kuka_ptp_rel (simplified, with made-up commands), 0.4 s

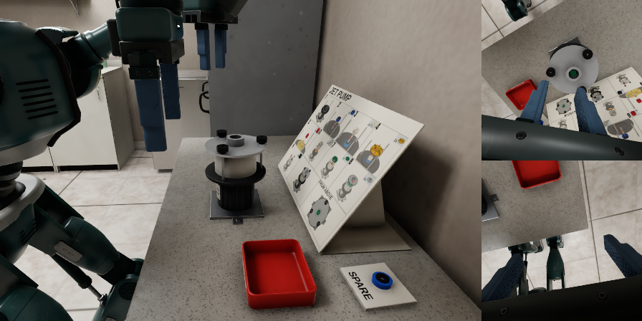R joints 122 59 -95 109 -66 106 -127, 390 -264 304, 0 1 -100, 0 -100 -1, 110. L joints 120 13 -89 77 117 -103 -152, 443 19 348, 0 0 -100, 64 77 0, 37. Torso joints 331. Base. Camera 458 -615 404, 6 92 -40, 100 -7 0

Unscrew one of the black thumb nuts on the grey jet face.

R: PTP_REL {A1 -0.10, A2 0.08, A3 -0.05, A4 0.14, A5 -0.10, A6 -0.13, A7 0.01}
L: PTP_REL {A1 -8.50, A2 -3.27, A3 -3.86, A4 2.32, A5 -6.64, A6 8.63, A7 2.35}
SET_torso({t1 1.2})
